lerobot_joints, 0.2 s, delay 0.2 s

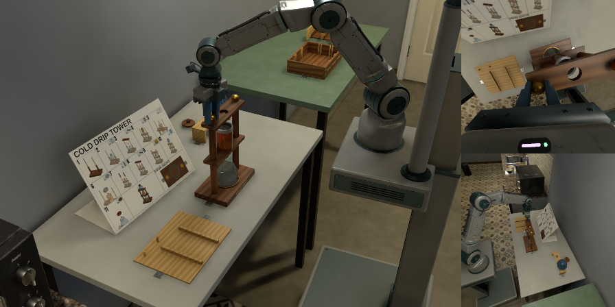R joints -41 32 -20 87 12 63 -145, 553 254 322, 0 0 -100, -28 -96 0, 27. Torso joints 597. Base. Camera -68 1550 1167, 33 -76 -56, -92 -39 -1
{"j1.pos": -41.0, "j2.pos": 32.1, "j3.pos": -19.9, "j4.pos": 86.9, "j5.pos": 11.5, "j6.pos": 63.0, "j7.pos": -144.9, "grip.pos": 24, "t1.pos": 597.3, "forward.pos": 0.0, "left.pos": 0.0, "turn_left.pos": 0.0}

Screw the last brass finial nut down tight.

{"j1.pos": -47.3, "j2.pos": 33.5, "j3.pos": -29.4, "j4.pos": 87.1, "j5.pos": 17.4, "j6.pos": 64.1, "j7.pos": -106.0, "grip.pos": 20, "t1.pos": 597.0, "forward.pos": 0.1, "left.pos": 0.0, "turn_left.pos": 0.0}
